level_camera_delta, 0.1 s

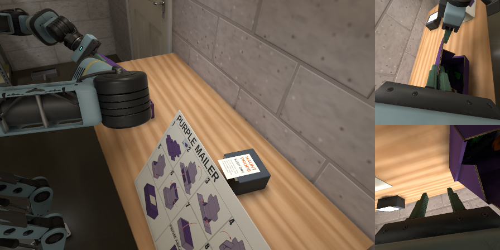R -156 533 675, 58 73 37, -46 -8 88, 48. L -275 462 808, 78 54 -31, -62 72 -31, 6. Base. Camera 677, 4 67 74, 100 -6 0

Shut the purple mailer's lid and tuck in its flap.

R540495525499481521533 L500500500500500500502 B500500500
